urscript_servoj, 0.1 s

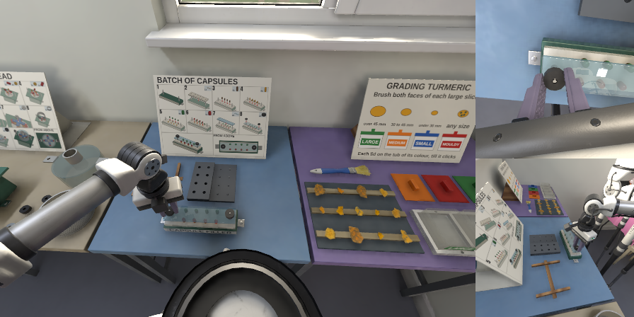R joints -108 98 94 136 87 82 132, 497 214 72, 0 0 -100, 34 -94 0, 25. Torso joints 617. Base. Camera 248 3 605, 65 3 -76, 5 -100 0
servoj([-1.8763, 1.7129, 1.6342, 2.3732, 1.5139, 1.4263, 2.3088])
rq_move(197)
set_torso([0.617])
set_base([0.000, 0.000, 0.0000])

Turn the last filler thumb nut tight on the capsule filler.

servoj([-1.8758, 1.7143, 1.6346, 2.3735, 1.5134, 1.4252, 2.2709])
rq_move(223)
